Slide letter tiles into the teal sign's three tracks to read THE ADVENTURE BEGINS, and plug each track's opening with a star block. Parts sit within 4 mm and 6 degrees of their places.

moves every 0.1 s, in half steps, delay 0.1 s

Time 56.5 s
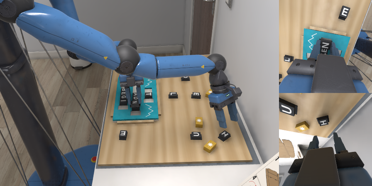C537 R575681437524591466582500557049e483612445 L486682474507595471400507500033e419647536

R500528500e496546500 L500528500e503540499
hold
R498500499
hold
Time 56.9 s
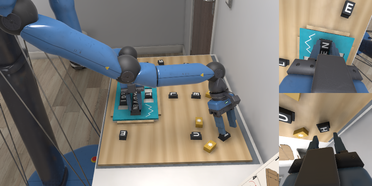C537 R575688437524591466582500557049e483620445 L486688474507595471400507500033e419655536

hold
hold
R497514501498496499500 L500514500
R495528502498492499500 L500526500499500497500
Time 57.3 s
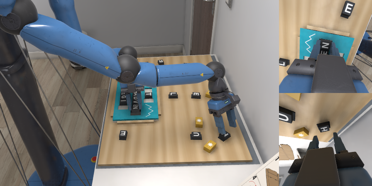C537 R574688437524591466582500557049e483620445 L486688474507595471400507500033e419654536

R495534502 L493520501
R499528502 L487506502500500500500
R499518502 L493502508501500510500
R500508500500500500477 L500504512502500517500
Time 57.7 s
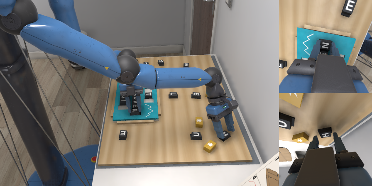C537 R574694437525591466580500560049e483620445 L485692474508595470400509500033e417654538

R500504500 L502506508511500513500
L503506504519500503500
L502510501516500500500
L502512501509500500500
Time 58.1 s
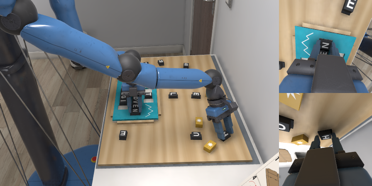C537 R574695437525591466580500560034e483619445 L485693475500597477400501501033e422654534

L501506514504500500500
R500500500500500500491 L501506530
R500498500 L500506541
R500494500 L500504541504500500516
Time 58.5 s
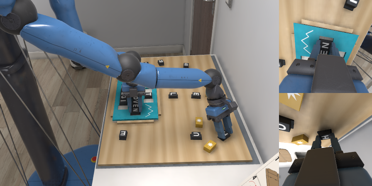C537 R574695437526591466580500560033e483619445 L485694478500598481400501501033e422654534

R499484502 L500504530
R499474502500502500500 L499504513
R493464508506512497500
R481460517514526492500 L501502503
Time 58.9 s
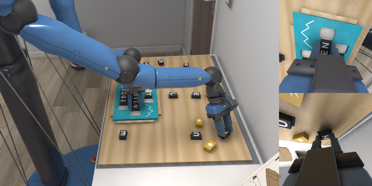C537 R574692437525591466580500560033e482621445 L485694484500598482400500501035e420654536

R460468531524552486500 L500496500
R444478544533574482500 L500492500
R435490551536584481500 L500480500
R435498551536588484500 L500470504500498500500
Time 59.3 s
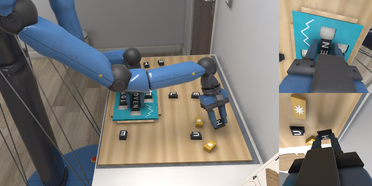C537 R566685444524593473595483526033e473630445 L486693484500599483400500501049e420654536

R435502551537590486500 L499470518501486503500
R437504552538590489500 L499478538503470504500
R437504552536590492500 L496490578506444506500
R437502552535590494500 L493498613509420509500
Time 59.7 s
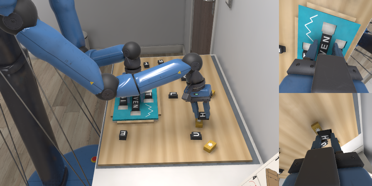C537 R552685455521597485586475456033e462638446 L486688488501599484401499489049e420654537

R436502554534592496500 L494500627510408510500
R436502554534592500500 L494502627511406509500
R437502552532592504500 L496502628511406504500
R438502550533592507500 L496502628510406503500
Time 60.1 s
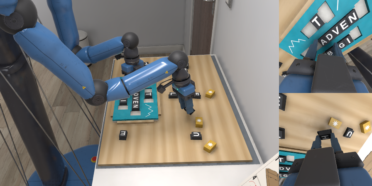C537 R538685467518598497536491407033e453644446 L484687514502600491428495431049e411655542

R435502551532592508500 L493502629509406500500
R437500552530590512500 L493500629510406499500
R437500552528590515500 L495498630511406497500
R437500552529590518500 L495500630509406496500
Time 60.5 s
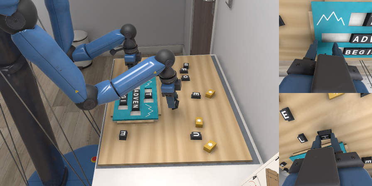C537 R524685478514599509468513406033e444648446 L483688542505600499491500400049e404655542

R438500550528590520500 L496500628508406493500
R438500550527590522500 L496500628508406490500
R440502551525588525500 L495498625509408489500
R444506547524582527500 L495498616507414488500
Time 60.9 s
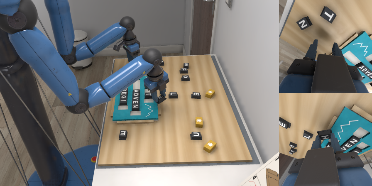C537 R510685489510597522414520452033e435651445 L482688570506599508558503419049e406655540

R458512534518560521500 L497504588505436491500
R473516520511536513500 L499508556504462493500
R488510509506518506500 L500506525504482497500
L502502508
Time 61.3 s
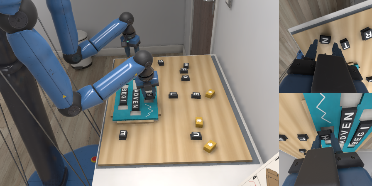C537 R501687497507595530400508498033e428653443 L480688590508599514590500456049e411655541

L502500501
hold
R500502500 L500502500
R500512500 L501512498500498500500
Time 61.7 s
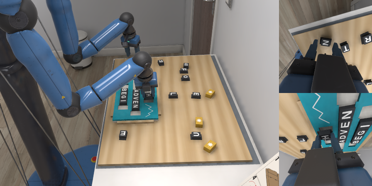C537 R500688497508595531400508500033e428653443 L481689591507598516591500458049e411655542

R498522499 L503524495500496500500
R491516500 L502528496
R487506502499500502500 L501528498
R493502508500500509500 L500518500
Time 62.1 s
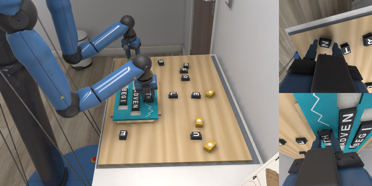C537 R500691497508595531400508500033e427653442 L481693590507599516591500459049e410655541

R498502512502500517500 L500508500500500500477
R500504509511500513500
R502504501518500505500 L499502502
R501508498516500500500
